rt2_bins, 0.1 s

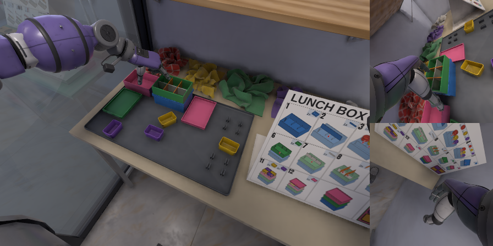R 261 -272 281, -79 -25 -55, 60 -48 -64, 46, tips 15 16 124, 21 78 125, 4 78 125, -12 79 122. L 559 343 133, 21 6 -98, -55 83 -7, 65, tips 16 8 124, 16 -102 125, 6 -44 74, -10 -40 66. Base. Head 24 54. Camera 136 30 566, 54 24 -81, 41 -91 0

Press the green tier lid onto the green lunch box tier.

0 128 128 128 128 128 128 133 128 128 128 128 128 128 128 128 128 128 128 128 126 131 127 129 129 143 82 128 128 128 128 128 128 128 128 128 128 128 128 128 128 128 128 128
